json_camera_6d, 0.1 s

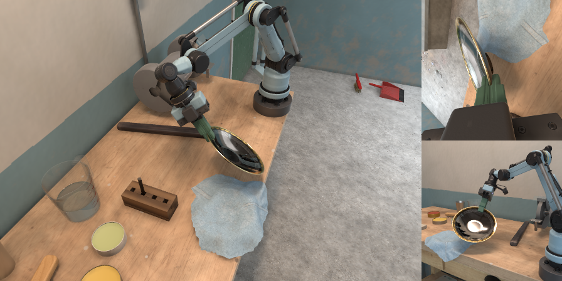R -5 -15 819, 53 76 39, -85 47 24, 4. Camera 713, -1 -73 -68
{"arm": {"position": [-0.005, -0.015, 0.819], "rotation": [0.005, 0.458, -0.889, -0.851, 0.469, 0.236], "gripper": 0.004}}

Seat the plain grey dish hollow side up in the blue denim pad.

{"arm": {"position": [-0.009, 0.007, 0.808], "rotation": [-0.157, 0.457, -0.875, -0.806, 0.453, 0.381], "gripper": 0.001}}
